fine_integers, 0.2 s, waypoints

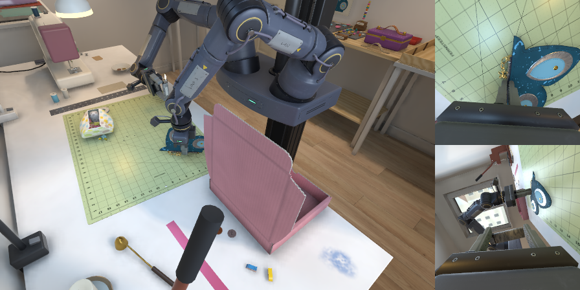R 400 -242 141, 0 100 0, -18 0 -98, 70. L 451 8 17, -7 -8 -99, -63 -77 11, 4. Base. Camera 768 610 621, -47 -60 -65, -80 60 2
40012,-24211,14072,-15629,1487,1431,6954,45085,754,1690,28631,-10300,-577,356,0,0,0

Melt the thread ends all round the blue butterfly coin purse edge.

40050,-24172,14145,-15693,1460,1380,5988,45043,697,3115,28612,-10313,-648,0,46,-29,0
